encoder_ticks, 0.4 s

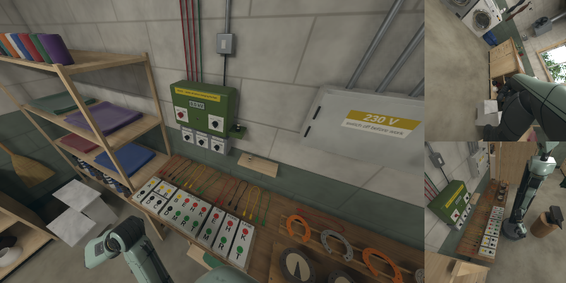R joints 20 0 137 30 -102 -67, 496 -51 205, 34 -25 -91, 59 81 0, 37, tips 20 15 143, 22 89 132, 8 53 90, -14 48 79. Torso joints 687. Base. Head -62 38. Camera 70 -76 880, 37 -70 -62, -88 -47 0
2279,2050,3612,2388,889,1288,37,20,15,143,22,89,132,8,53,90,-14,48,79,687,0,0,2048,1342,2481

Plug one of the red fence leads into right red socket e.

2280,2057,3616,2389,880,1293,17,22,31,129,23,78,131,8,53,90,-14,49,79,669,0,0,2048,1342,2481
